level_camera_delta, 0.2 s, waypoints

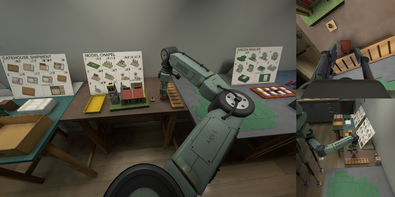R 111 426 541, 0 100 0, 35 0 93, 52. Base. Head -5 43. Camera 1346, 0 68 73, 100 0 0

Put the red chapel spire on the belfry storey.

R500529500500500500500 B500500500 E500500
